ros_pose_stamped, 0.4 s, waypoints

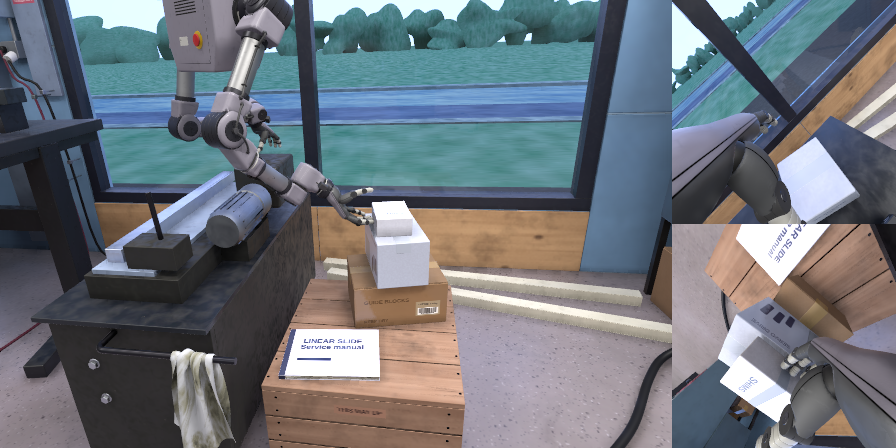R 238 -390 665, 77 -63 0, 0 1 -100, 88, tips 15 -5 124, 25 98 125, 5 98 126, -15 99 121, -38 95 107. L 362 319 721, -7 -3 -100, -91 -41 8, 96, tips 15 37 107, 29 -132 105, 5 -132 107, -19 -132 103, -44 -122 86. Base. Camera -746 -1289 1143, 63 68 -37, 72 -69 -4
right_pose: {position: {x: 0.2380, y: -0.3898, z: 0.6649}, orientation: {x: -0.302, y: 0.641, z: -0.637, w: 0.305}}
right_gripper: {position: 0.0881}
right_thumb: {thumb_x: 0.0150, thumb_y: -0.0050, thumb_z: 0.1243}
right_index: {index_x: 0.0252, index_y: 0.0984, index_z: 0.1255}
right_middle: {middle_x: 0.0050, middle_y: 0.0978, middle_z: 0.1257}
right_ring: {ring_x: -0.0154, ring_y: 0.0985, ring_z: 0.1212}
right_little: {little_x: -0.0381, little_y: 0.0948, little_z: 0.1068}
left_pose: {position: {x: 0.3621, y: 0.3185, z: 0.7211}, orientation: {x: 0.838, y: -0.544, z: -0.021, w: 0.031}}
left_gripper: {position: 0.0960}
left_thumb: {thumb_x: 0.0148, thumb_y: 0.0367, thumb_z: 0.1072}
left_index: {index_x: 0.0289, index_y: -0.1316, index_z: 0.1054}
left_middle: {middle_x: 0.0050, middle_y: -0.1322, middle_z: 0.1065}
left_ring: {ring_x: -0.0188, ring_y: -0.1319, ring_z: 0.1026}
left_little: {little_x: -0.0443, little_y: -0.1220, little_z: 0.0857}
base: {forward: 0.0000, left: 0.0000, turn_left: 0.000}

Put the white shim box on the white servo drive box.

right_pose: {position: {x: 0.2432, y: -0.3942, z: 0.6680}, orientation: {x: -0.299, y: 0.639, z: -0.640, w: 0.305}}
right_gripper: {position: 0.0889}
right_thumb: {thumb_x: 0.0149, thumb_y: -0.0050, thumb_z: 0.1243}
right_index: {index_x: 0.0254, index_y: 0.0984, index_z: 0.1255}
right_middle: {middle_x: 0.0050, middle_y: 0.0996, middle_z: 0.1243}
right_ring: {ring_x: -0.0150, ring_y: 0.0984, ring_z: 0.1212}
right_little: {little_x: -0.0381, little_y: 0.0969, little_z: 0.1058}
left_pose: {position: {x: 0.3623, y: 0.3187, z: 0.7208}, orientation: {x: 0.838, y: -0.544, z: -0.024, w: 0.032}}
left_thumb: {thumb_x: 0.0149, thumb_y: 0.0358, thumb_z: 0.1081}
left_index: {index_x: 0.0287, index_y: -0.1316, index_z: 0.1054}
left_middle: {middle_x: 0.0050, middle_y: -0.1315, middle_z: 0.1067}
left_ring: {ring_x: -0.0187, ring_y: -0.1316, ring_z: 0.1028}
left_little: {little_x: -0.0450, little_y: -0.1240, little_z: 0.0830}
base: {forward: -0.0001, left: 0.0007, turn_left: -0.001}
